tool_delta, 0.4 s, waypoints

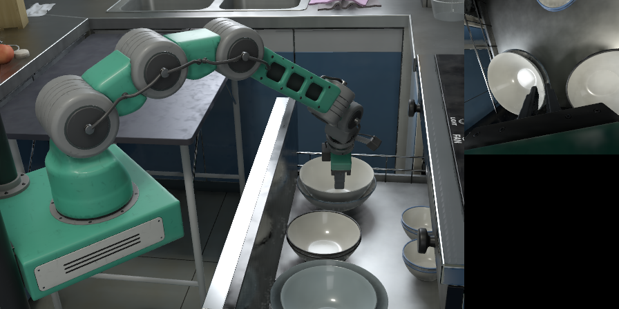R 213 864 1383, 4 93 37, -10 38 -92, 16. Camera 1011, -4 48 87, 100 7 0

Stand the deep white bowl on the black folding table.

R498494574500500500500
